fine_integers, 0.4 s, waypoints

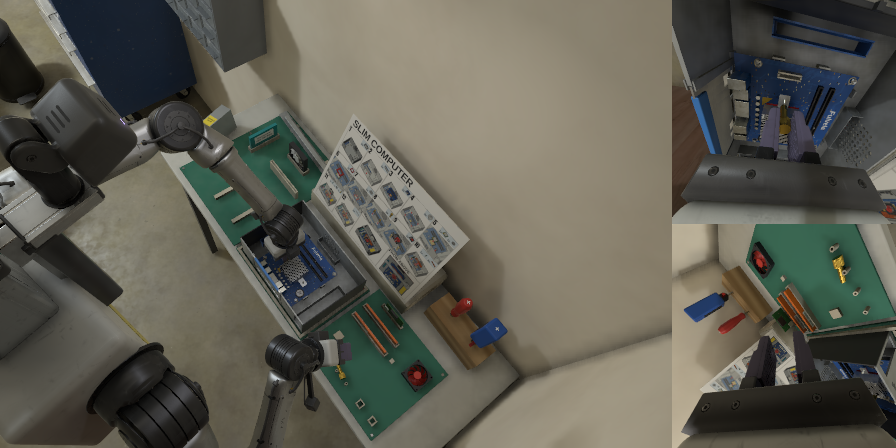R 348 -355 182, 57 -38 -73, -47 58 -67, 24. L 473 -62 81, 0 0 -100, 98 -22 0, 14. Base. Camera 135 -412 1254, 38 23 -90, 65 -76 8
34782,-35483,18153,-9581,23962,-8413,2433,47297,-6193,8137,24500,19647,-58,1373,0,0,0

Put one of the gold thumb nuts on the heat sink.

34737,-35467,18149,-9582,23966,-8412,2433,47267,-6168,7232,24486,19635,-50,0,-3,-3,-1
